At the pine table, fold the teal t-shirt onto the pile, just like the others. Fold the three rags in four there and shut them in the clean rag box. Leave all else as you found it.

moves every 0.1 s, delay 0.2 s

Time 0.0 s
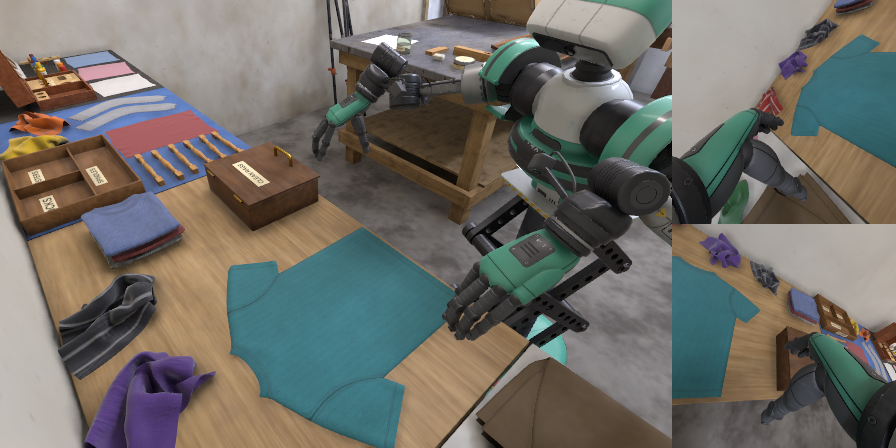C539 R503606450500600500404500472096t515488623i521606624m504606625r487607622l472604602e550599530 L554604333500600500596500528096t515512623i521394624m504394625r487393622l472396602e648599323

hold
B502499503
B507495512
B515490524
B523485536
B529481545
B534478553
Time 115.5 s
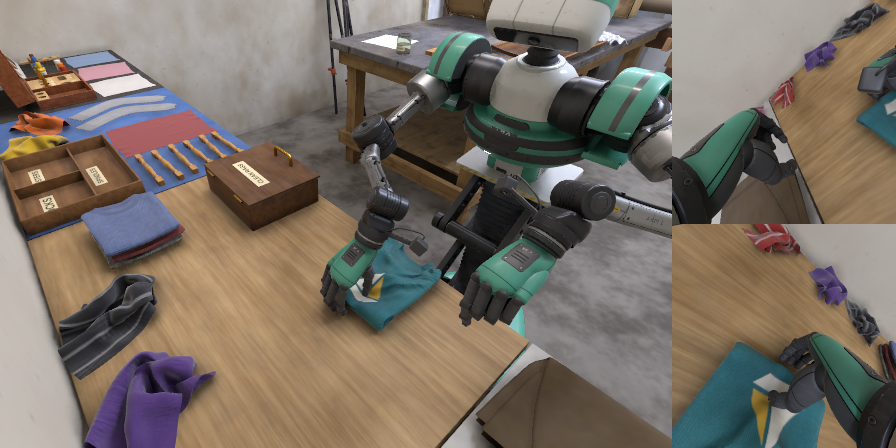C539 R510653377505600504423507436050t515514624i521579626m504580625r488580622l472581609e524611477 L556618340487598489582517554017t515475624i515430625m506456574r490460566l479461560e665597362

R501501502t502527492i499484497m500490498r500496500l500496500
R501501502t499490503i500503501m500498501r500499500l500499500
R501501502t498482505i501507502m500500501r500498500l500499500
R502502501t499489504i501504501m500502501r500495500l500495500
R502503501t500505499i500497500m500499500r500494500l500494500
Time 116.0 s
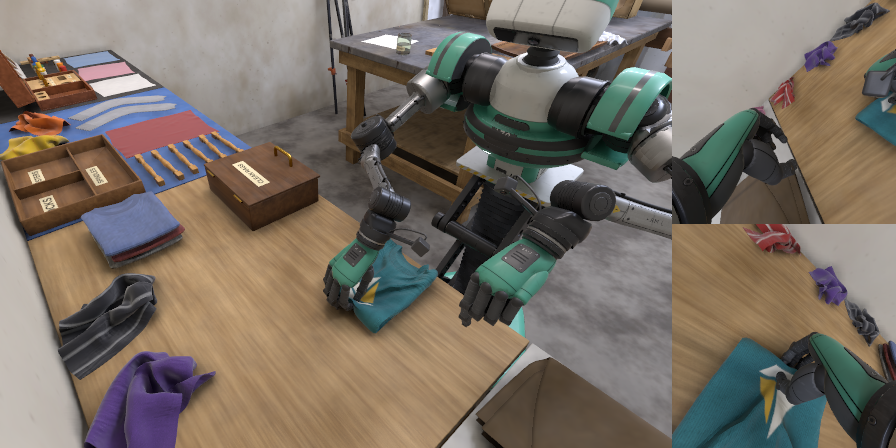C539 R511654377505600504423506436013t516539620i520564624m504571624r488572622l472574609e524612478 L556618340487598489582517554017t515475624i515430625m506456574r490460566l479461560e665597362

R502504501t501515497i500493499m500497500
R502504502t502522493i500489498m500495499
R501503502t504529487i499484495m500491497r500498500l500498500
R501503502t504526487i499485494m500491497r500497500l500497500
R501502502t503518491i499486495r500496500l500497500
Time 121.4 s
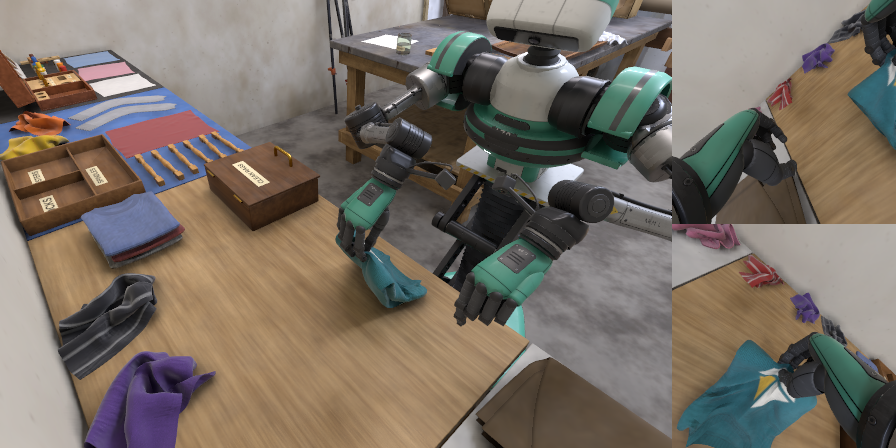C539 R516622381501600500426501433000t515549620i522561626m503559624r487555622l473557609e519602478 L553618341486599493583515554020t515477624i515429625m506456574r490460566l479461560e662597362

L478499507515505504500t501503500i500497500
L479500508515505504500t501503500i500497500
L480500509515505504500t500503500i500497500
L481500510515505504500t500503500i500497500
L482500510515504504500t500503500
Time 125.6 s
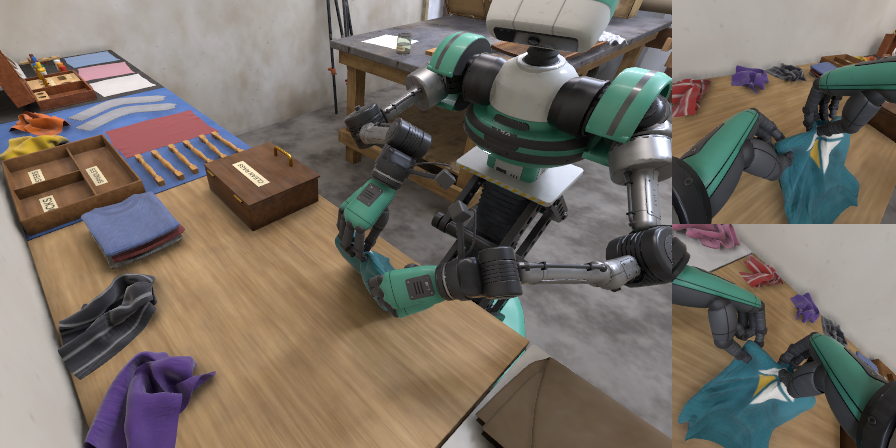C539 R516622381501600500426501433000t515549620i522561626m503559624r487555622l473557609e519602478 L522630368474571565593500537000t516463622i516443623m506456568r490460560l479461555e636613369

Lt500490497i501510497m500500497l500499498
Lt502481493i503518493m500499498r499499499
Lt503476490i505523489r499499499l500499499
Lt504465481i507533480r499498499
Lt505461478i508536477l500499499
Lt505461477i508537476
Lt506461476i509538475
Lt506461476
Lm500500499
hold
Lt506461476i509539474
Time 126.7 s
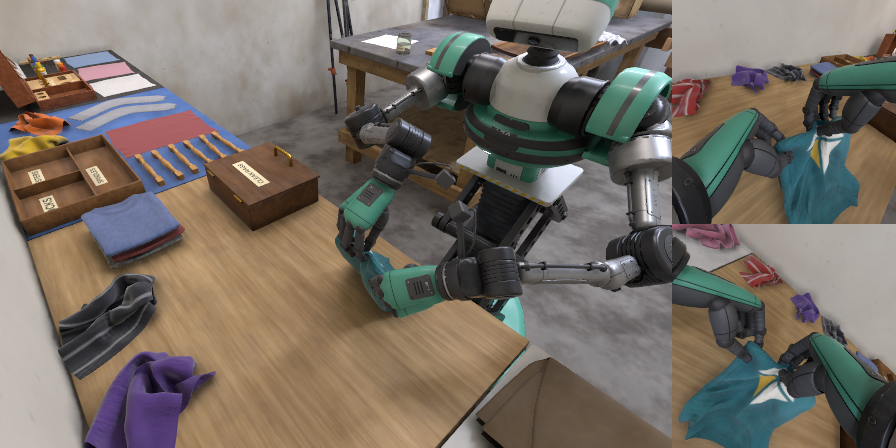C539 R516622381501600501426501433000t515549620i522561626m503559624r487555622l473557609e519602478 L522630368474571565593500537000t516461623i516444624m507455563r490457556l478458551e636613369

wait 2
R500498500501500501500 L502496500502500500500
R500496500503499503500 L505491500504500501500
R501492499505498505500 L508484500506499502500
R501488499507498507500 L510478500508499503500
R502484499507498507500 L510475501509499503500
R501482499507498507500 L508474501509499504500
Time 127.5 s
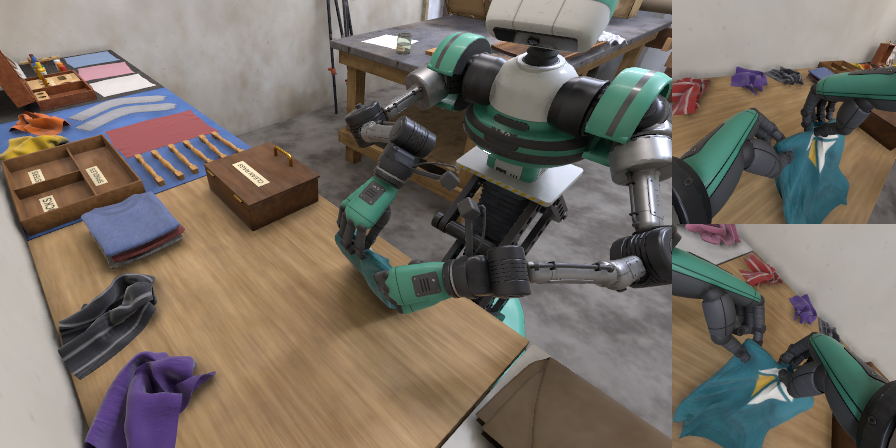C539 R516620381495600506427500432000t515549620i522561626m503559624r487555622l473557609e519600476 L524625368472566570592500538000t516461623i516444624m507455562r490457556l478458551e638613369

R500480500506496506500 L506473502507497503500
R499476500504493503500 L504471502504494501500
R498473500501491501500e494479503 L503470503502492501500
R497471500500490500500e492475505 L503471504501491501500
R496473501500489500500r500499500e493480506 L503474505500490500500e512488493
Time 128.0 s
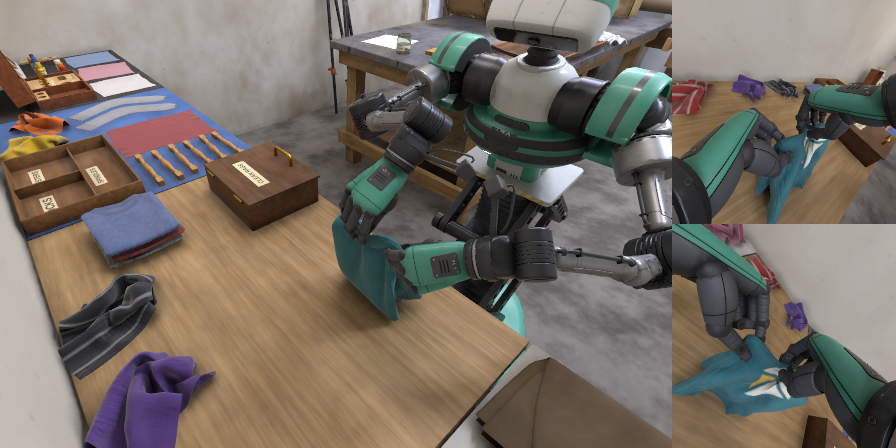C539 R516609381485598514433500426000t515550620i522561626m503559624r487555622l473557609e521593471 L526611369464556574590499544000t516461623i516443624m507455562r490457556l478458551e642612368

R497479500500488500500 L503478504500489500500
R498482499500488500500 L504481504500488500500i509540474
R498483499500488499500 L504483505500487500500
R498484500500487499500 L504484506501487500500
R499486501500487500500 L504486507501487500500t506461476
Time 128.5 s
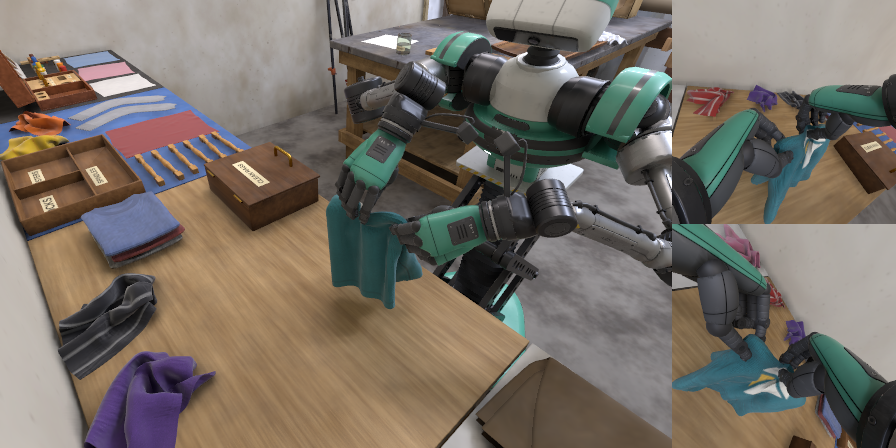C539 R514597380481598511449500414000t515550620i522561626m503559624r487554622l473557609e518584474 L527599371449556565579500561000t516461622i516443624m507455562r490457556l478458551e648607365

R499488501500487500500 L504488508500488500500
R499490500500487500500 L504490507500488500500
R499493500499489499500 L504493506500489500500
R499496500499492499500 L503496505500492500500
R499498500500495500500 L502498503500495500500
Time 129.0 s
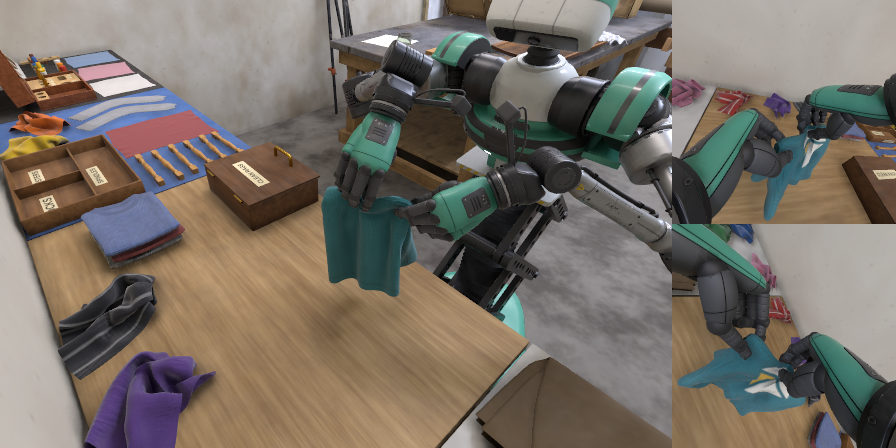C539 R514590380479598506471500404000t515550620i522561626m503559624r487554622l473557609e516582475 L529592374435556552563500578000t515460622i516442625m507455562r490457556l478458551e652605364

hold
hold
hold
hold
hold
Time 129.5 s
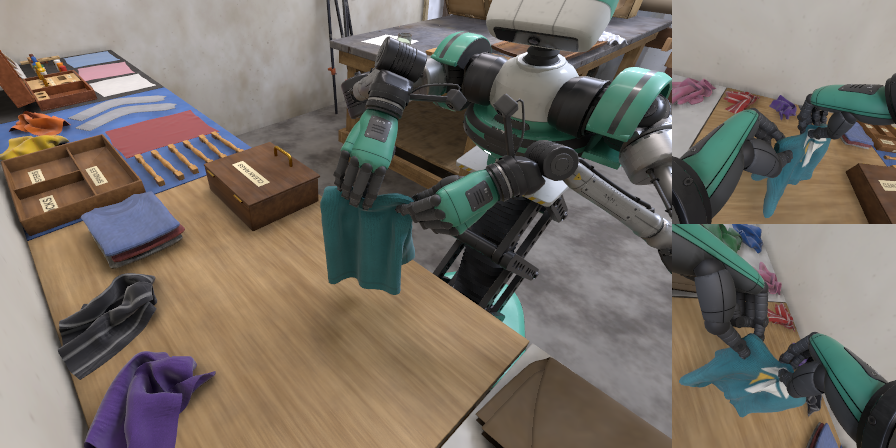C539 R514589380479598505477500403000t515550620i522561626m503559624r487554622l473557609e516582476 L529592375432556548557500582000t515460622i516442625m507455562r490457556l478458551e652605364

hold
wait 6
B501497500
B506491501
B512481501
B517471501
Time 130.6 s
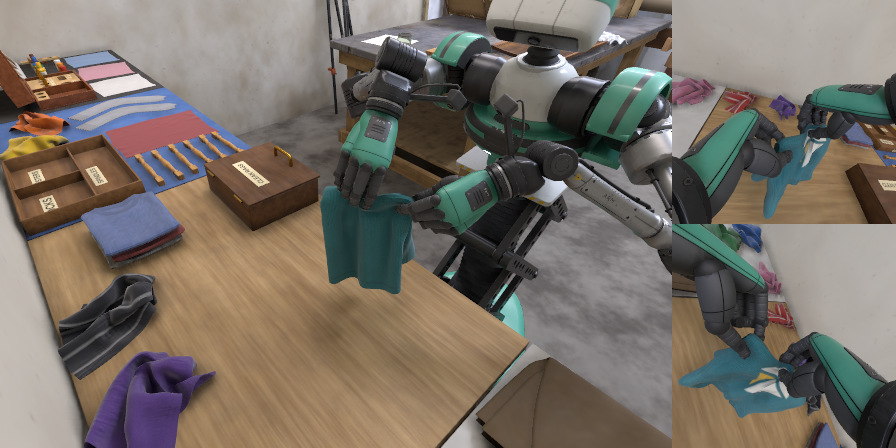C539 R513589380479598505477500403000t515550620i522561626m503559624r487554622l473557609e516582476 L529592375432556548558500582000t515460622i516442625m507455562r490457556l478458551e651605364

L495501502 B522462502
B527455503
B531450503
B533446503
B534443503
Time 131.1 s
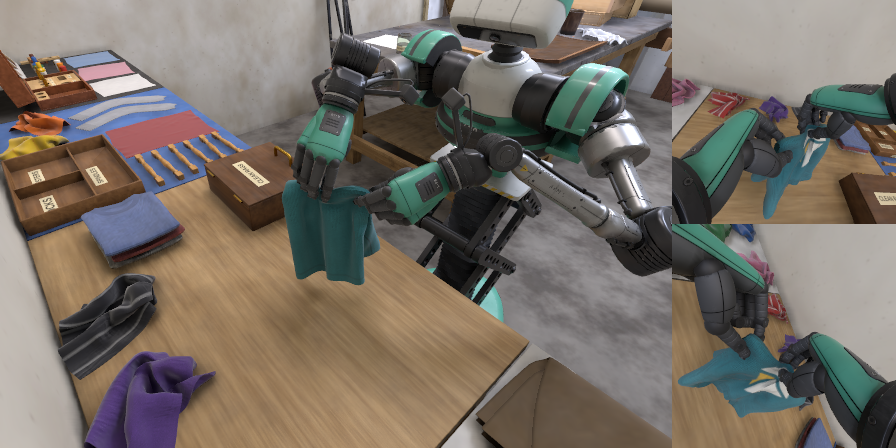C539 R493589386479598505478500403000t515550620i522561626m503559624r487554622l473557609e498582481 L509592381432556547557500582000t515460622i516442625m507455562r490457556l478458551e634605370

B535442503
B535443503
B534445503
B531448503
B528454503
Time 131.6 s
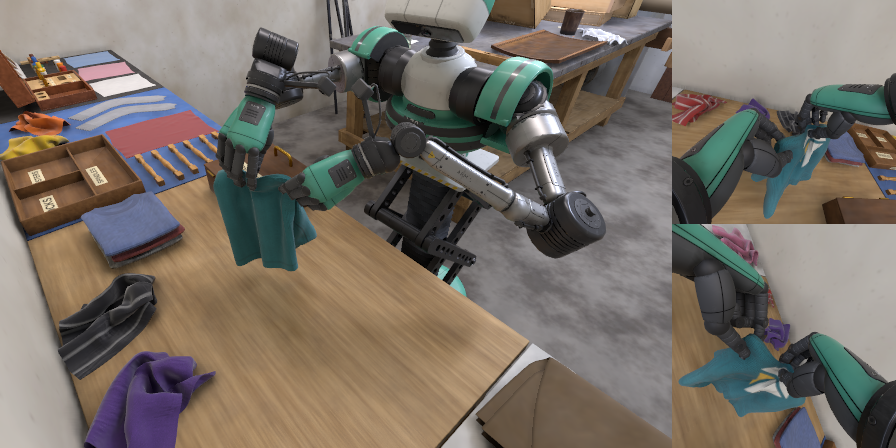C539 R460589395479598504479500402000t515550620i522561626m503559624r487554622l473557609e464582490 L475592391431556546556500583000t515460622i516442625m507455562r490457556l478458551e602605380

B523461502
R503499500 B518470501
B513478501
B508488501
hold
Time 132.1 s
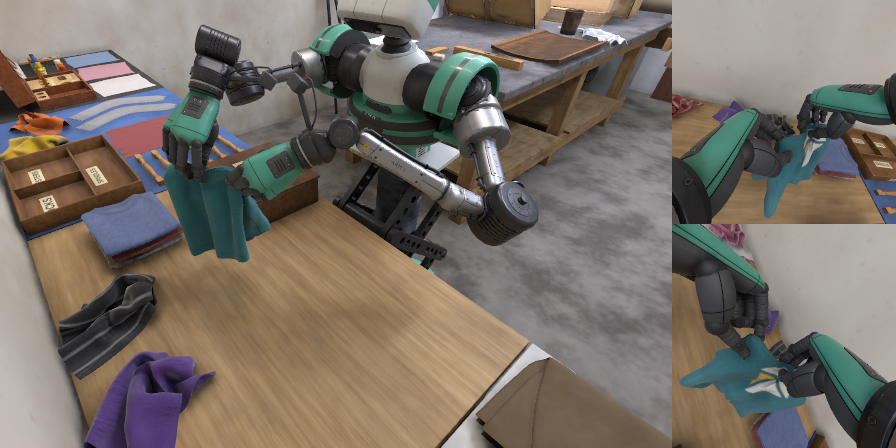C539 R436590401480598504479500402000t515550619i522561626m503559624r487554622l473557609e438582497 L452592397431556546555500583000t515460622i516442625m507455562r490457556l478458551e577605388

B500500500
B500499500
B501497500
B502496500
B503496500
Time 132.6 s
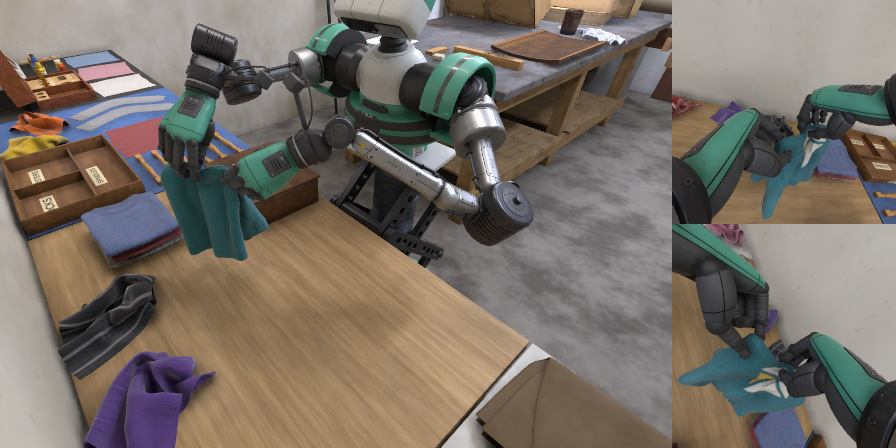C539 R436589401479598504480500402000t515550619i522561626m503559624r487554622l473557609e435582497 L451592397431556546555500583000t515460622i516442625m507455562r490457556l478458551e573605389

B503495500
B503495501
B504494501
B504494500
B504493500
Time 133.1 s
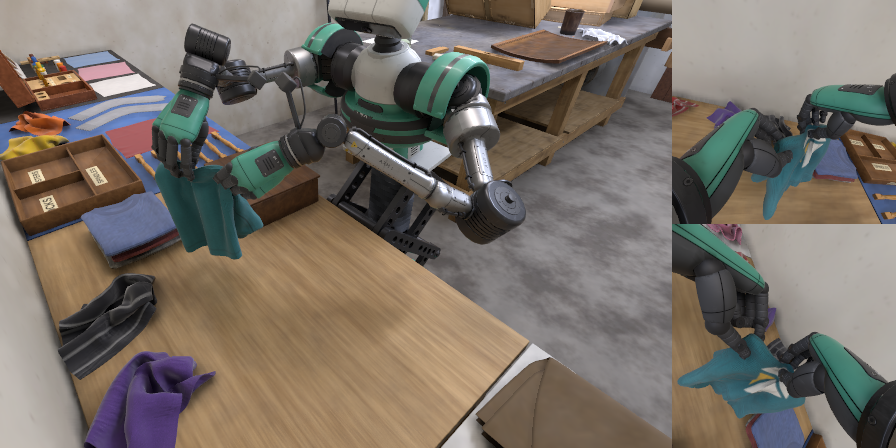C539 R433590402479598504480500402000t515550619i522561626m503559624r487554622l473557609e432582498 L448592398431556546555500583000t515460622i516442625m507455562r490457556l478458551e571605390

B504492501
B505491501
B505491500
B506492500
B506491501
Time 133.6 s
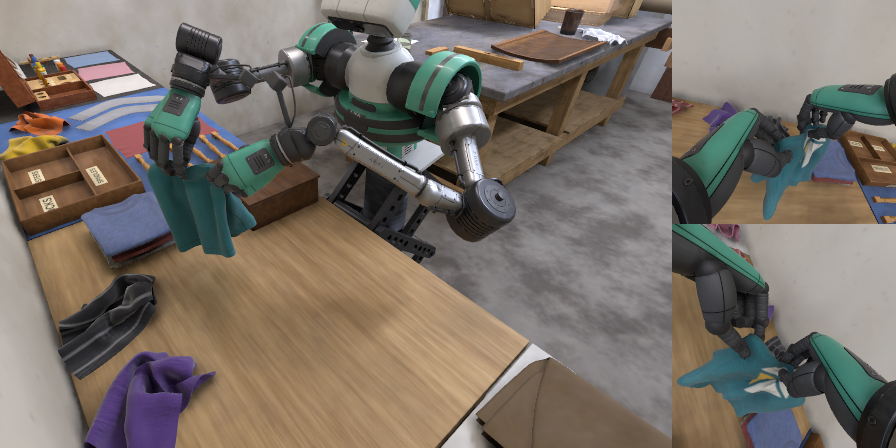C539 R429589403479598504480500402000t515550619i522561626m503559624r487554622l473557609e428582499 L444592399431556546555500584000t515460622i516442625m507455562r490457556l478458551e567605391

B506491501
B505491500
B505491500
B506490501
B506490501
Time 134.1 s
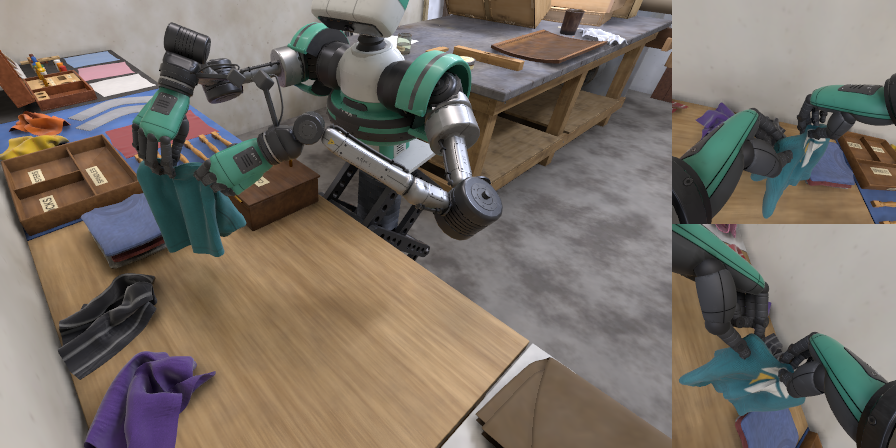C539 R423590405479598504480500402000t515550619i522561626m503559624r487554622l473557609e422582501 L438592400431556546555500584000t515460622i516442625m507455562r490457556l478458551e562605393

B506491500
B505491500
B505491501
B505492501
B505493500
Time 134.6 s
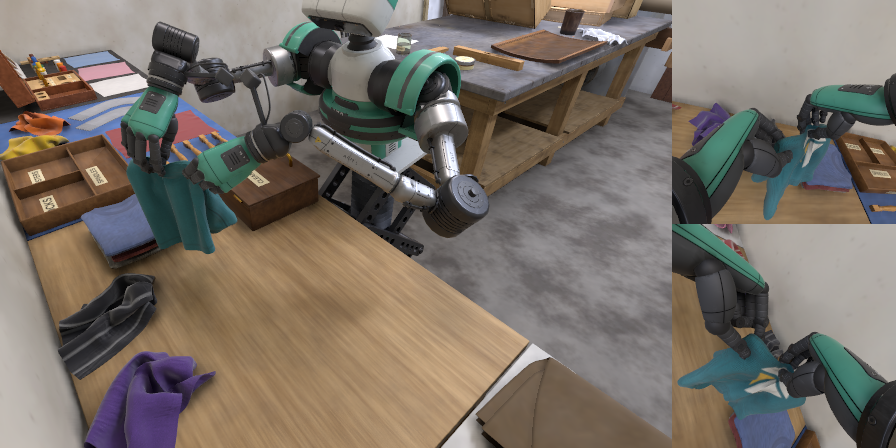C539 R417590406479598504480500402000t515550619i522561626m503559624r487554622l473557609e417582502 L433592402431556545555500584000t515460622i516442625m507455562r490457556l478458551e556605394

B504493500
B504493500
B504494500
B503495500
B502495501
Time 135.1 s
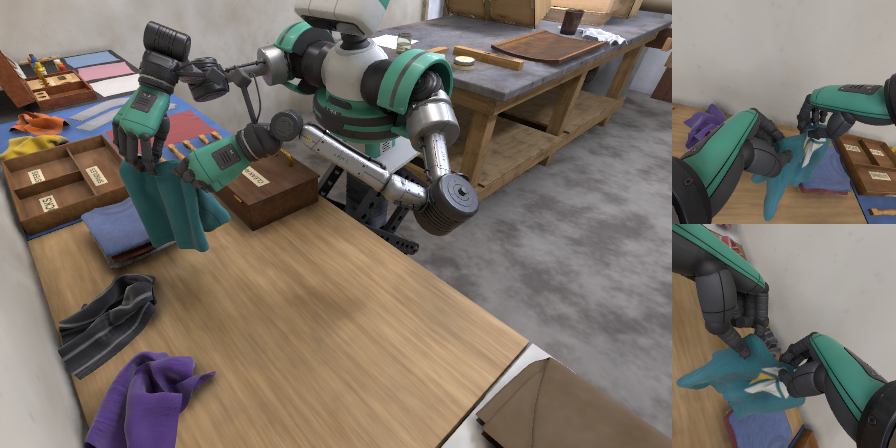C539 R413590407479598504480500402000t515550619i522561626m503559624r487554622l473557609e412582503 L429592403431556545555500584000t515460622i516442625m507455562r490457556l478458551e552605396

B502496501
B502497500
B502498500
hold
hold
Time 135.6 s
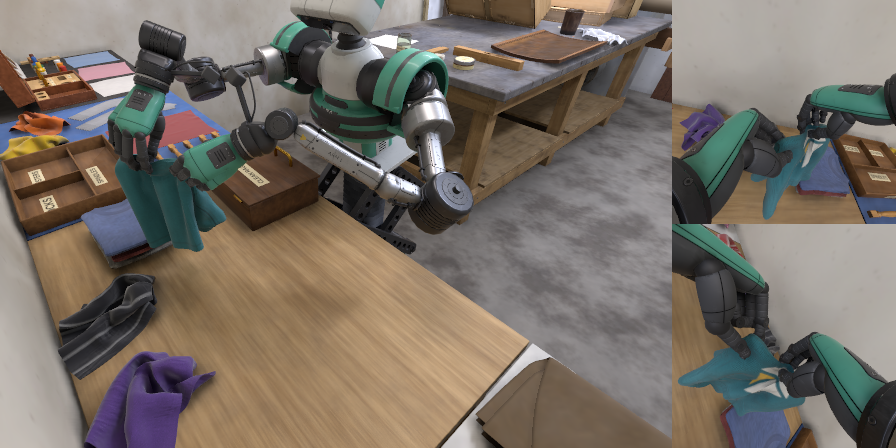C539 R411589408479598504480500402000t515550619i522561626m503559624r487554622l473557609e410582504 L426592404431556545555500584000t515460622i516442625m507455562r490457556l478458551e549605396

hold
hold
hold
hold
L500500500
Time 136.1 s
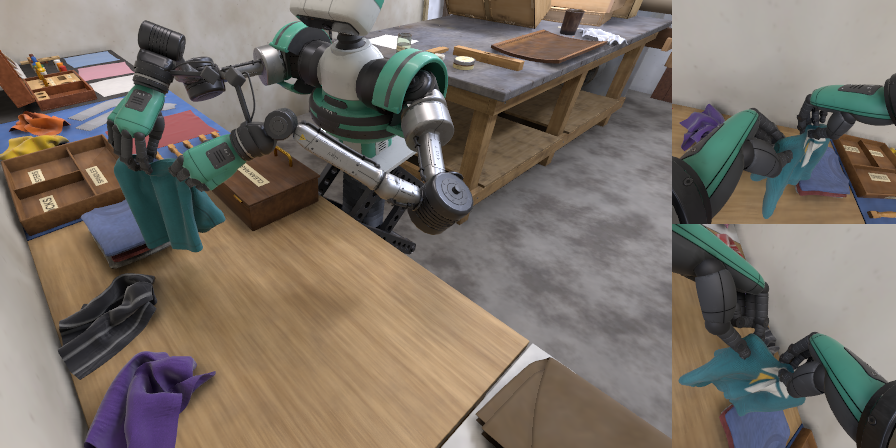C539 R411589407479598504481500402000t515550619i522561626m503559624r487554622l473557609e409582504 L426592403431556545554500584000t515460622i516442625m507455562r490457556l478458551e549605396

hold
hold
hold
hold
hold
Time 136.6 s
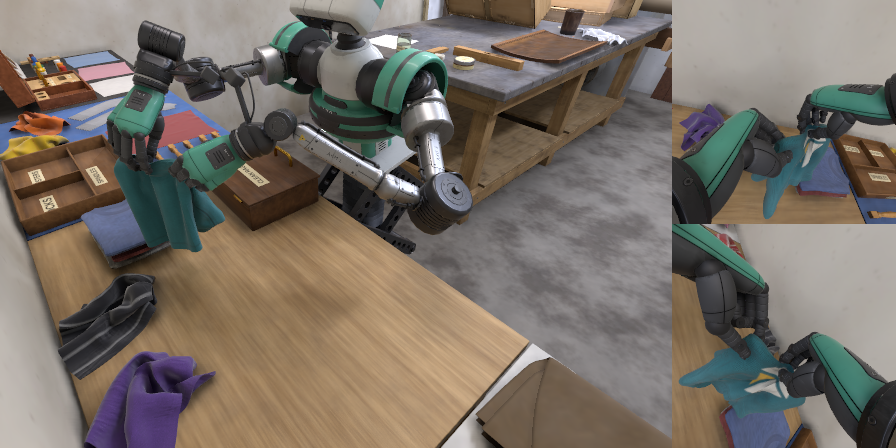C539 R411590407479598504481500402000t515550619i522561626m503559624r487554622l473557609e409582504 L426592403431556545554500584000t515460622i516442625m507455562r490457556l478458551e549605396

hold
hold
hold
hold
hold
hold
